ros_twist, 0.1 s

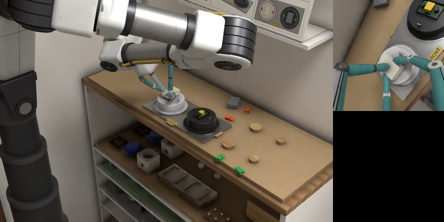R 468 -69 943, 57 0 -82, -82 0 -57, 16, tips 0 -4 192, 19 6 198, -19 6 198. Base. Camera -375 -1000 1688, 56 63 -55, 74 -67 -2

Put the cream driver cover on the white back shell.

twist: {linear: {x: -0.003, y: -0.004, z: -0.034}, angular: {x: 0.00, y: 0.00, z: 0.00}}
gripper: {position: 0.013}
thumb: {thumb_x: 0.000, thumb_y: -0.024, thumb_z: 0.019}
index: {index_x: 0.009, index_y: 0.009, index_z: 0.020}
middle: {middle_x: -0.019, middle_y: 0.019, middle_z: 0.020}
cmd_vel: {linear: {x: 0.000, y: 0.000}, angular: {z: 0.00}}
